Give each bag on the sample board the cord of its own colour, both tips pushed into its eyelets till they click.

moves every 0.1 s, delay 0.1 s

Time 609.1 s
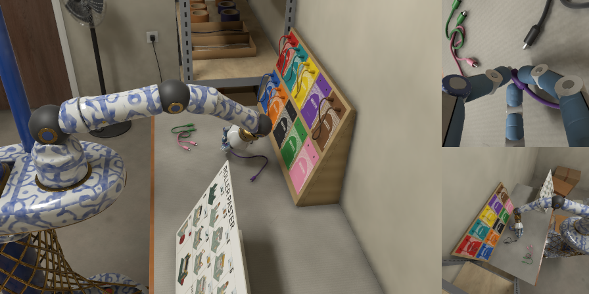C534 R504725588457568560540573445010t500486647i511505647m489506647e467642522

hold
hold
hold
R500484497
R501467495
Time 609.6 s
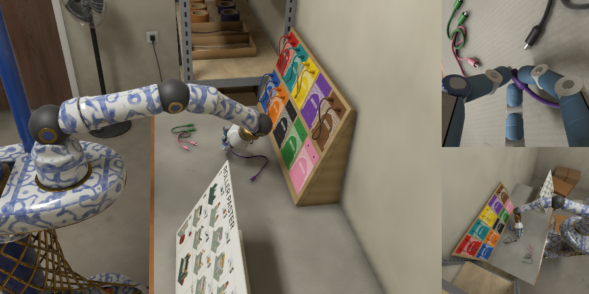C534 R504725588457568559540573445010t500486647i511505647m489506647e467642522

R503454494
R504447493
R503445493
R502444493
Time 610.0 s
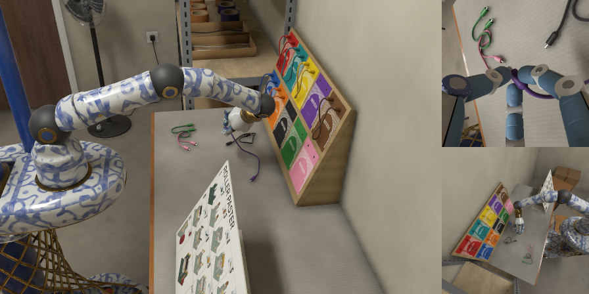C534 R505703585458568559540573445010t500486647i511505647m489506647e464629519

R503444493
R503444493
R503445493
R503444493
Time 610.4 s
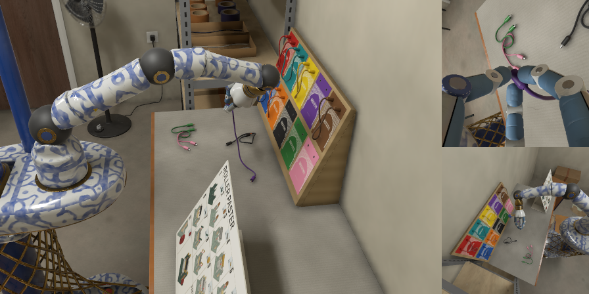C534 R507678582458568559540573445010t500486647i511505647m489506647e459617517

R503444493
R503447493
R503456495
R502468497
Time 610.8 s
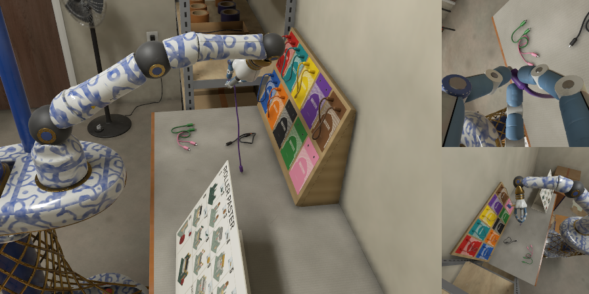C534 R508654578458569559540573445010t500486647i511505647m489506648e457613517

R500483498
R500495499
hold
hold
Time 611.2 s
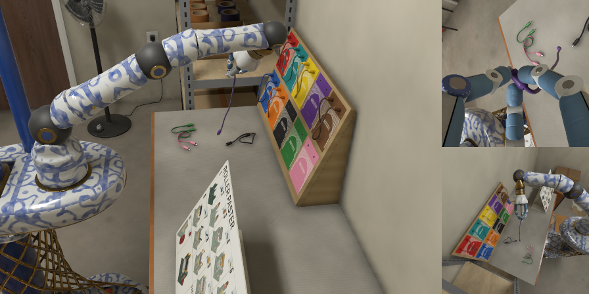C534 R508648577457568559540573445010t500486647i511505647m489506648e457614518

hold
hold
B500501500
B502507500
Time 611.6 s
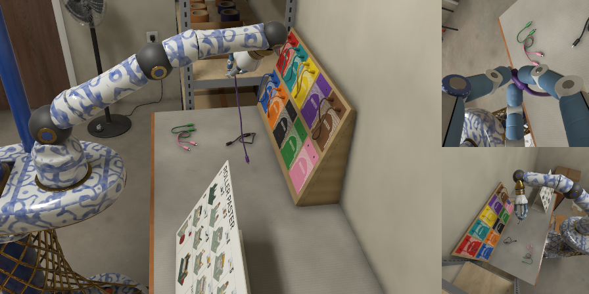C534 R508648577457568559540573445010t500486647i511505647m489506648e458614518

B504517500
B506528500
B509537500
B511544500
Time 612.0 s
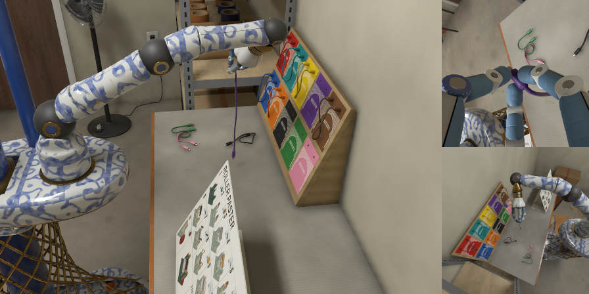C534 R509648587457568559540573445010t500486647i511505647m489506648e458614525

B512550500
B513555500
B514557500
B514557499
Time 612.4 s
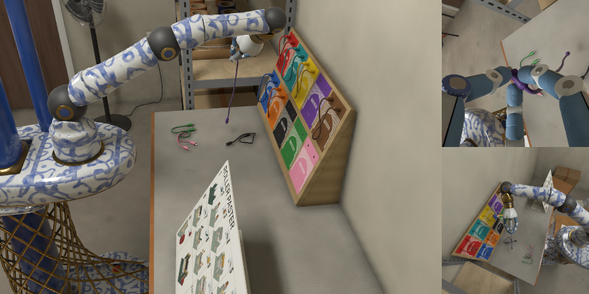C534 R512648611457568559540573445010t500486647i511505647m489506648e461614548

B513554499
B511550500
B510544500
B509535500
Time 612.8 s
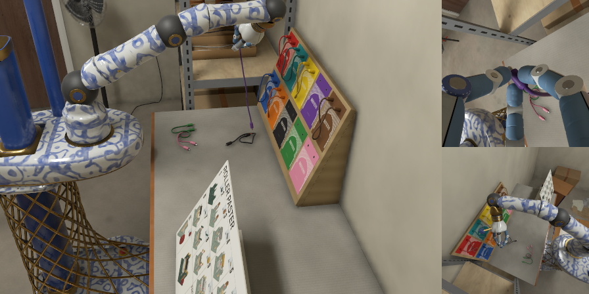C534 R514648634457568559540573445010t500486647i511505647m489506648e463615572

B506526500
B504516500
hold
hold
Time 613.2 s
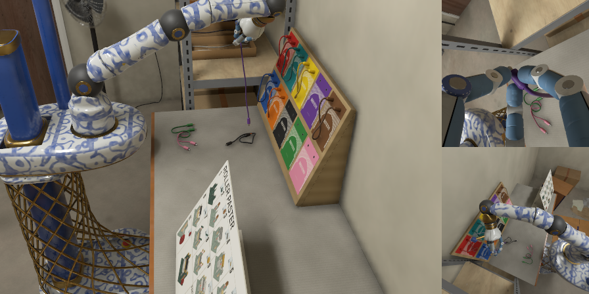C534 R515648645457568559540573445010t500486647i511505647m489506648e465615584

hold
hold
hold
hold
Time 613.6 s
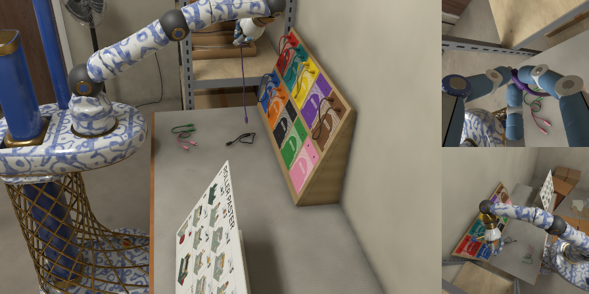C534 R516648644457568559540573445010t500486647i511505647m489506648e465615585

hold
hold
hold
hold
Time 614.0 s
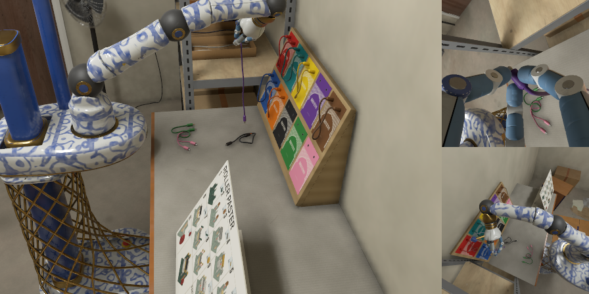C534 R516648644457568559540573445010t500486647i511505647m489506648e465615584

hold
hold
R503499483502505499500
R506499467504511498500
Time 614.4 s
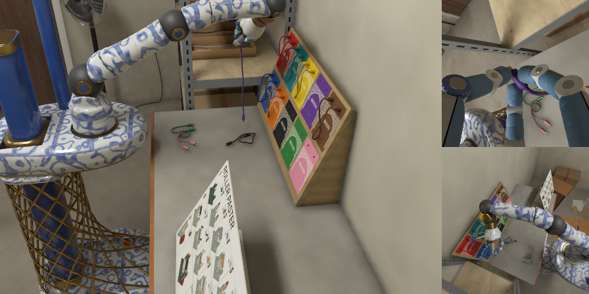C534 R516648644458568560540573445010t500486647i511505647m489506648e465615584

R506497458506520495500
R506498457507528492500
R505498454506532489500
R506498448502534484500
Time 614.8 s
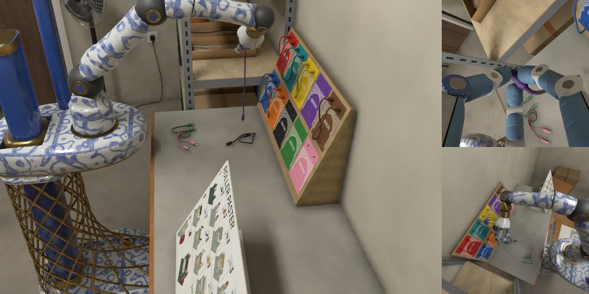C534 R520648626487563576526576441010t500486647i511505647m489506648e452596568

R507498445497535481500
R507499445493535480500
R508499445489533481500
R509499445486531482500
